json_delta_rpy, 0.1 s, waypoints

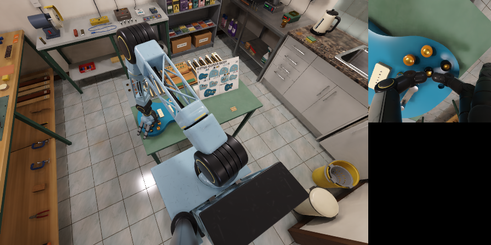R 619 131 67, -1 0 -100, -46 89 0, 9, tips 0 -17 157, 30 123 159, 0 15 160, -30 125 157. Camera -2 172 1111, 43 -23 -87, -48 -88 0

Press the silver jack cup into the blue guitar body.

{"arm": {"position": {"x": 0.1, "y": 0.4, "z": -0.3}, "thumb": {"thumb_x": 0.0, "thumb_y": -0.5, "thumb_z": 0.2}, "index": {"index_x": 0.0, "index_y": 2.1, "index_z": -1.6}, "middle": {"middle_x": 0.0, "middle_y": -0.1, "middle_z": 0.1}, "ring": {"ring_x": 0.0, "ring_y": 0.3, "ring_z": 0.1}}}
